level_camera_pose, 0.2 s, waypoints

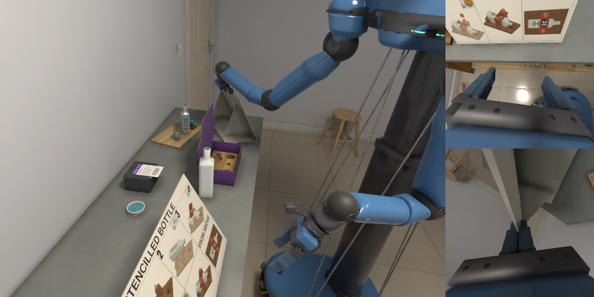R 44 513 1547, 12 68 72, -80 50 -34, 7. L 183 632 511, -59 81 0, 27 20 94, 94. Base. Camera 773, 3 51 86, 100 -5 0
R511628637512568572420550466007 L546658378441581500527520594094 B500500500

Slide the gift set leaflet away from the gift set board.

R513628640503568573425550456001
